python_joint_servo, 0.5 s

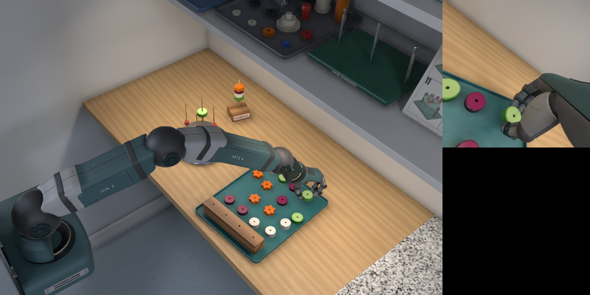R joints 13 66 58 18 0, 802 -155 41, 2 0 -100, 97 -23 2, 29, tips 15 25 124, 21 68 125, 4 68 125. Torso joints 676. Camera -37 -920 1316, 40 59 -70, 82 -57 -1
arm.servo_j([0.226, 1.151, 1.011, 0.316, 0.001])
arm.gripper.move(0.029)
arm.move_thumb(0.015, 0.025, 0.124)
arm.move_index(0.021, 0.068, 0.125)
arm.move_middle(0.004, 0.068, 0.125)
torso.move(0.676)

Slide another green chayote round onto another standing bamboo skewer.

arm.servo_j([0.110, 0.900, 1.330, 0.242, -0.001])
arm.gripper.move(0.014)
arm.move_thumb(0.015, 0.029, 0.123)
arm.move_index(0.021, 0.066, 0.124)
arm.move_middle(0.004, 0.066, 0.125)
